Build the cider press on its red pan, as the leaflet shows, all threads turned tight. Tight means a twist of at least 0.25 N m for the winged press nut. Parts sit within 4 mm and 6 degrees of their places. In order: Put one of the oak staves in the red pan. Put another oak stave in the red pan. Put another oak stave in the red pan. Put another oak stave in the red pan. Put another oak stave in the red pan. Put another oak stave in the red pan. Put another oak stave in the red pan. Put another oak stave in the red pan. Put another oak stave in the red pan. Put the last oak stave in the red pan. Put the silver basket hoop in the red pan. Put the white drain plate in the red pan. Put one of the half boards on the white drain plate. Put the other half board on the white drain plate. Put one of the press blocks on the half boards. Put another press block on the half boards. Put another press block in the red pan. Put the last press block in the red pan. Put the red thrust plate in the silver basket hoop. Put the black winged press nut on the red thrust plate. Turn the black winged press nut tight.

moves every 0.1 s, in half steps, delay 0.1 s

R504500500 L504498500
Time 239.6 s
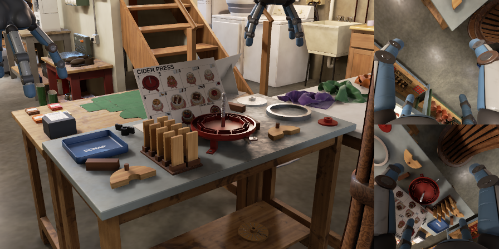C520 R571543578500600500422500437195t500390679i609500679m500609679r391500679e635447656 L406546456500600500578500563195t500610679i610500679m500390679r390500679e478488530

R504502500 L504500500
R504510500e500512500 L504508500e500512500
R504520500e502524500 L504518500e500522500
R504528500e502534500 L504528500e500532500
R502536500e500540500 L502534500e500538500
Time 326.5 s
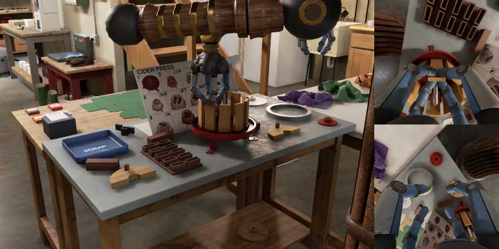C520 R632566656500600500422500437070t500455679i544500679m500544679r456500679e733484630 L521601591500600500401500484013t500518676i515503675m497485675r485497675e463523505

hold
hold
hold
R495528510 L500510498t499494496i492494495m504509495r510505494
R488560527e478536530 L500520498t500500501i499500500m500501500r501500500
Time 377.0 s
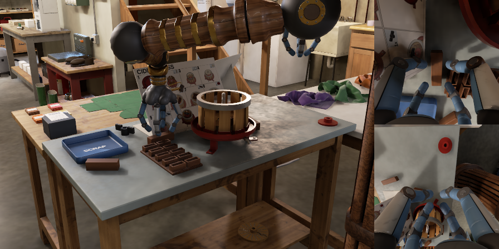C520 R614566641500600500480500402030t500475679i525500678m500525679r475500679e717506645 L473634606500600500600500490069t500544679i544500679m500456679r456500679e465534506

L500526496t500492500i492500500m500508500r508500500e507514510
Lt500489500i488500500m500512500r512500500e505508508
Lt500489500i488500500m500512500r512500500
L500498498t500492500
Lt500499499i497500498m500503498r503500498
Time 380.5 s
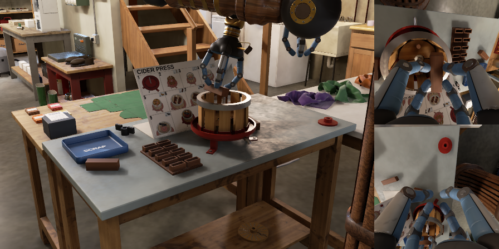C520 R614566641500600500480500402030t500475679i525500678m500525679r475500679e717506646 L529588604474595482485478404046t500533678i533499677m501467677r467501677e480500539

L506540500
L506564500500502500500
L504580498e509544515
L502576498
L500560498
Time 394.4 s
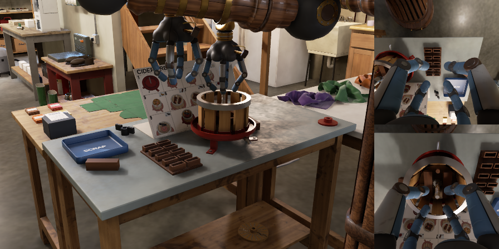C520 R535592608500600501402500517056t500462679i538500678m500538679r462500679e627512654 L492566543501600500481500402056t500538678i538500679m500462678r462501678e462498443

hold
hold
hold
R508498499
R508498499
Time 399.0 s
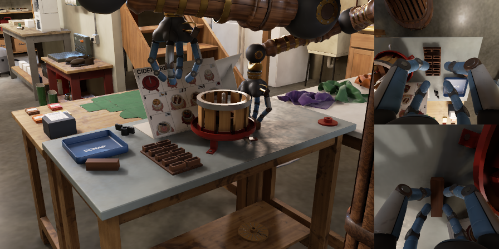C520 R570638648499600500410500543045t500468678i534501678m502533678r469499678e670537657 L492566543500600500481500402056t500538678i538500679m500462678r462501678e462497443

R500428496502490500500
R498404494502480502500i493497497e501440510
R489388489502468502500e493428511
R480380479504456500500e485426509
R468384468506446502500i493496497m496493497e470430506
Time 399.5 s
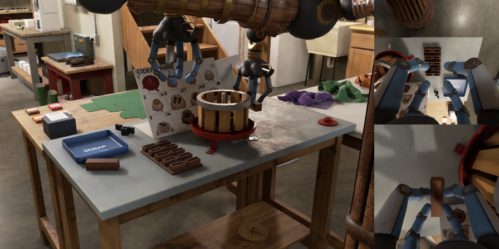C520 R568614646498600502403498525045t500468678i534501678m501533678r469499678e671524659 L492566543500600500481500402056t500538678i538500679m500462678r462501678e462498443

R459394459506438502500e456436503 Le498500506
R450412452508430499500e446446502
R448432448510428499500e438454499
R446450446508430499500e431464495
R444460446510430497500i493495497m495494497r507504497
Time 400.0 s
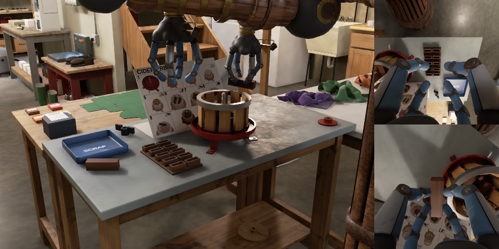C520 R555589634494600508408498462045t500468678i534501678m501533678r469499678e659506659 L492566542500600500481500402056t500538678i538500679m500462678r462501678e462497443

R442466446512428497500
R444474444510428497500
R446478446512430497500e429480485
R446486448512432497500e426480481
R454502453512440495500e435494483
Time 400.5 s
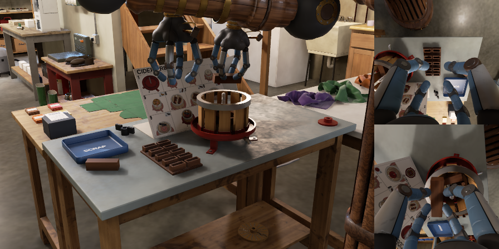C520 R538582619491599514454508412045t500468678i534501678m501533678r469499678e639500656 L491566542500600500481500402056t500538678i538500679m500462678r462501678e462497443

R467520464510454497500i493494497m495494498r508505497e449506486
R485528483504476500500e473516494
R500528496
R506518500
R504506500500500500500
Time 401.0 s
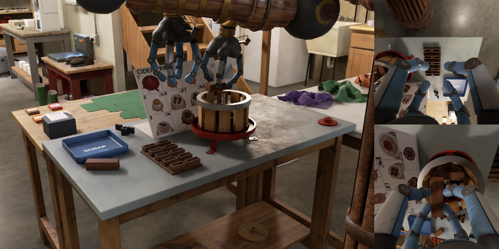C520 R531588613489598516481513403045t500468678i534501678m501533678r469499678e628501653 L491566542500600500481500402056t500538678i538500679m500462678r462501678e462497443

hold
hold
R502528502502500502500
R502558506
R502566504
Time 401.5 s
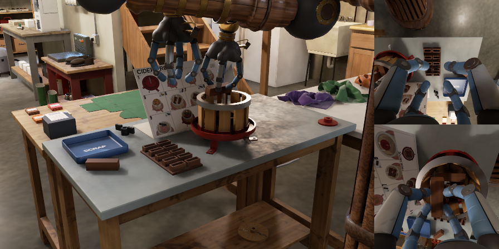C520 R531593613489598517481514403045t500468678i534501678m501533678r469499678e628503653 L491566542500600500481500402056t500538678i538500679m500462678r462501678e462497443

R502560500t500504498i495496498m496495498r506504497e494534500
R504548498t500501499i498499499m499498499r502501499e490524497
R504532498t500499500i501500500m500501500r499500500
R504516500t500499500i501500500r499500500
Rt500498500i502499500m499502500r498501500
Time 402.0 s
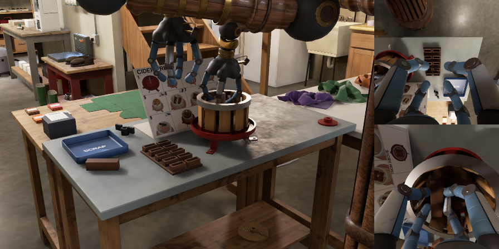C520 R531607613489598517481514403047t500467678i535502678m502534678r468498678e626512653 L491566542500600500481500402056t500538678i538500679m500462678r462501678e462498443

Rt500498500i502499500m499502500r498501500
Rt500498500m499502500r498501500
Rt500498500m500501500r498500500
Rt500498500i500499500m500501500r497500500
hold
R504494498t500499501i500499501m499501501
R506470494496500496500
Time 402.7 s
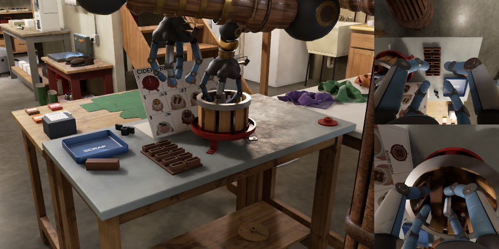C520 R531607613489598517481514403053t500463678i537500678m501537678r464499679e626512653 L491566542500600500481500402056t500538678i538500679m500462678r462501678e462498443

R511446489487500493500t500499500r499501500
R519434481479500488500
R522436474475500482500e502480500
R515460481483500487500e496486498
Re494502498
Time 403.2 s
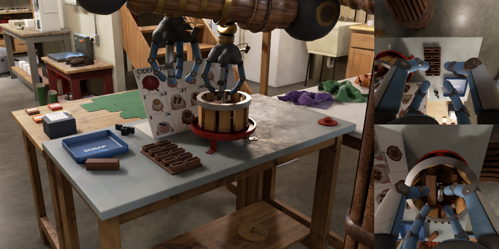C520 R535594609498600503481503402055t500462678i537500679m500537679r462500679e628507654 L492566542500600500481500402056t500538678i538500679m500462678r462501678e462498443

hold
hold
hold
hold
hold
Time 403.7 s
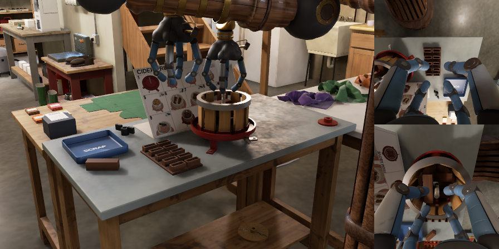C520 R535592608500600501481501402056t500462678i537500679m500537679r462500679e628507654 L491566542500600500481500402056t500538678i538500679m500462678r462501678e462497443

R506498500
hold
hold
hold
R527490508498498500500 L482520501500492500500t500506500i506500500m500494500r494499500
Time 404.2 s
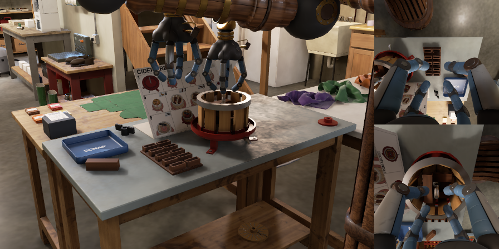C520 R535592608500600501481501402056t500462678i537500679m500537679r462500679e628507654 L491566542500600500481500402056t500538678i538500679m500462678r462501678e462497443

R554480520 L460544505500482500500
R577474532e578484518 L442560508500472500500
R593468539e594478517 L429572509500466502500
R601466541e607476514 L424578508500466502500
R603466540e611476508 L422580508502466502500m500499500
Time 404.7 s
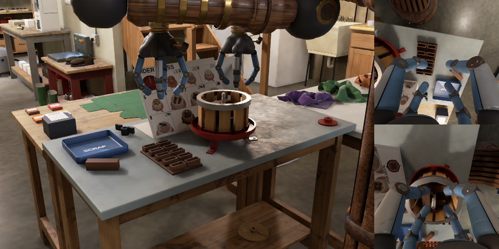C520 R551587615499600500482500402056t500462678i537500679m500537679r462500679e645503658 L478579544501600499501499400067t500544678i544500679m500457679r457500678e462505441

R603464540e612480502 L420580508502464502500
R603464540e610478494 L420580508500464502500
R601466543e611482488 L420580508500464502500
R601466543e615486481 L421580510500464504500
R603466542e612484474 L421582510500464504500
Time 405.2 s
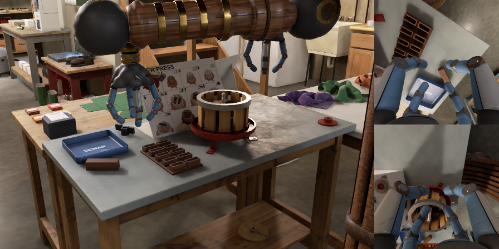C520 R579577626499600500482500402056t500462678i537500679m500537679r462500679e679497657 L456602546502600500534499406068t500544678i544500679m500456679r456500678e461519443

R603466542e608482466 L421580510502466502500
R599468539e603488462 L422578508500466502500
R593468537500502498500e593490459 L426574508500466504500
R578474530e574494464 L438562509500472504500
R558482522e550498474 L454544505502480504500
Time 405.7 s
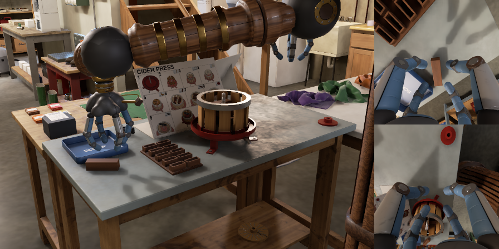C520 R606568638499600500482500402056t500462678i537500679m500537679r462500679e711493647 L433625549502600499563498422068t500544678i544500679m500456679r456500678e461532451

R529490512e523496488 L476520502502490504500
R508496503 L494506500
hold
hold
R502500498
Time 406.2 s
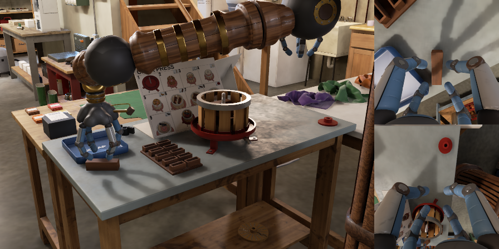C520 R614566641500600500482500402056t500462678i537500679m500537679r462500679e718492643 L427632549500600500570500429068t500544678i544500679m500456679r456500678e461536454

hold
L504496498
L504494498
hold
hold
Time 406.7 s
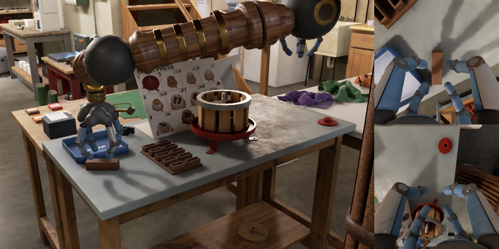C520 R614566641500600500482500402056t500462678i537500679m500537679r462500679e718492643 L427631549500600500570500429068t500544678i544500679m500456679r456500678e461536453

R502500498
hold
L500502498
R502498498 L500510498500502500500
L500522498
L502536498500502500500
L502534498t500495500i495500500m500505500r504500500
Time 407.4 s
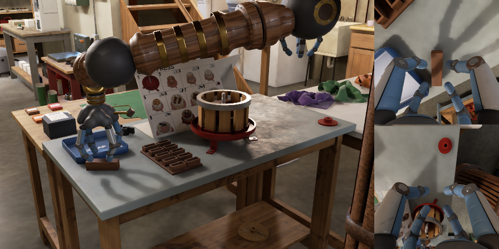C520 R614566641500600500482500402056t500462678i537500679m500537679r462500679e718492643 L427634549500600500569500428068t500544678i544500679m500456679r456500678e462538454

Lt500490500i489500500m500511500r510500500
L502500500t500489500i488500500m500511500r511500500
Lt500489500i488500500m500512500r511500500
Lt500501500i499500499m500501499r501500500
Lt500499498i495501497m499504497r503500498
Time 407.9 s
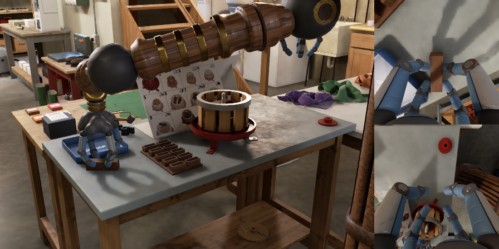C520 R614566641500600500482500402056t500462678i537500679m500537679r462500679e718492643 L427639549500600500569500428048t500534679i534500679m500466679r465500679e462540454

Lt500497497i492501495m499506496r506499496
Li493501497r506499497
L502486498i495502498e496490506
L502468498m498504498e494478502
L517452507498510500500r504498498
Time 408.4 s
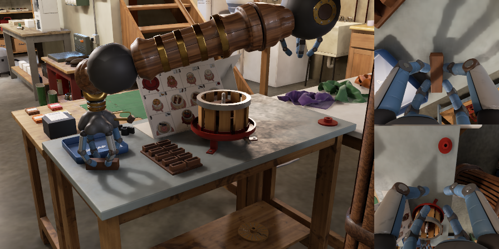C520 R613566641500600500482500402056t500462678i537500679m500537679r462500679e718492643 L427638549500600500569500428047t500534678i533499678m501467677r467501678e462539454

L546442521498530500500i495503498
L573438535498548498500m498504499
L589438541498556496500e488460533
L595438543496560496500e489458539
L597440543496562496500i496504498e491466543
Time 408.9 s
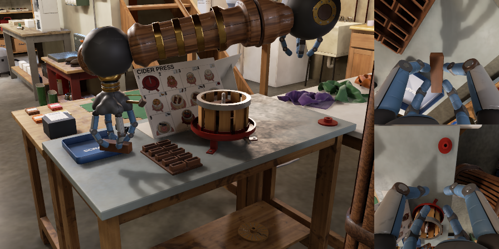C520 R614566641500600500482500402056t500462678i537500679m500537679r462500679e718492643 L441623556501600499542498409047t500534678i533499678m501467677r467501677e460530457

L600442545498562494500e492468551
L598442545497562492500e494472555
L598442545497564492500e497474560
L600442547500564494500e497472566
L600444547500562494500t500496498i495505498m497504498r504497498e501474570
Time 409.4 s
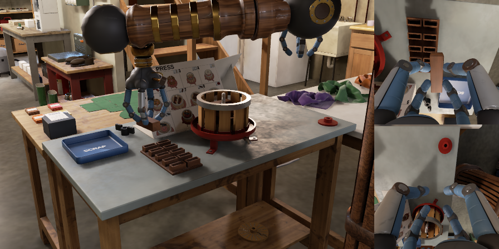C520 R614566641500600500482500402056t500462678i537500679m500537679r462500679e718492643 L468606569503600495482495402047t500534678i533500677m501467677r467501677e458520469

L600442545499562492500e504476574
L598442545499562492500e508478582
L600450545499562492500e510486581
L600448547499562492500e512484585
L602452545499564490500e521488589
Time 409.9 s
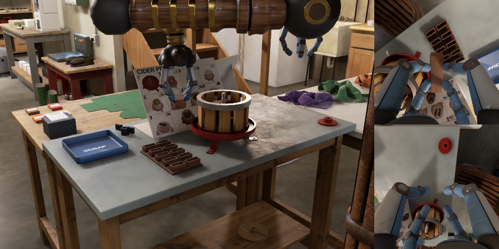C520 R614566641500600500482500402056t500462678i537500679m500537679r462500679e718492643 L496591582505600492429498430047t500534677i533500677m501467677r467501677e459513489

L602454546501564490500e525486590
L602458546501564490500m496503499e529492590
L602466546501564490500e535504596
L602482545501562490500e539512591
L585504538503552490500e536518576
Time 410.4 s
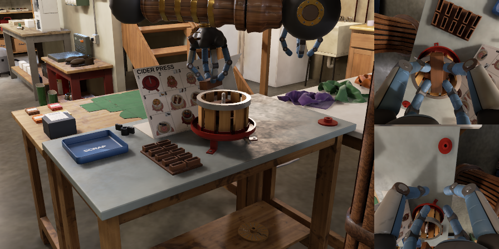C520 R614566641500600500482500402056t500462678i537500679m500537679r462500679e718492643 L524579596507599488401505486047t500534677i533500677m501467677r467501677e466510515

L558530524503538492500e528530552
L531540510502522496500e516528529
L510540501502508498500
L500524498
L498510496
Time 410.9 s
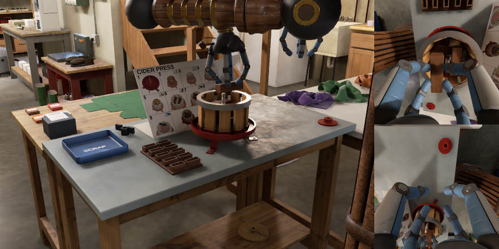C520 R614566641500600500482500402056t500462678i537500679m500537679r462500679e718492643 L539587603508599487402511518047t500534677i533500677m501467677r466501677e472516527

hold
hold
hold
hold
L498498494
